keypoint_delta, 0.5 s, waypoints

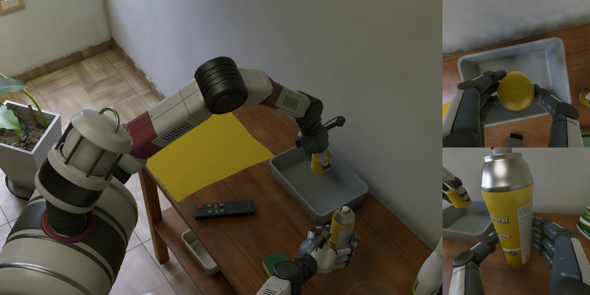R 271 1269 868, 65 28 71, 73 1 -68, 50, tips 0 -36 145, 23 30 147, 0 32 147, -23 31 147. L 250 1240 1116, 28 96 8, 27 0 -96, 49, tips 0 33 144, 23 -25 146, 0 -33 147, -23 -26 146. Camera 1369, -2 73 69, 100 3 0

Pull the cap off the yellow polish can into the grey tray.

R500501500510500490489499510t500542482i500473491m500474493r500474493 L496513502495500514503500485t500458482i500521493m500529492r500522492
